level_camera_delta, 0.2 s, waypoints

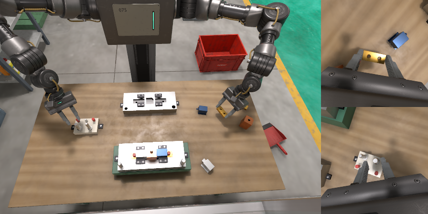R -369 726 338, 27 87 -42, -83 0 -55, 34. L 345 773 423, -31 93 -18, -50 0 87, 60. Camera 836, 3 87 49, 100 -3 0

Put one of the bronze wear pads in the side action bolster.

R500500500 L451474506500486500490
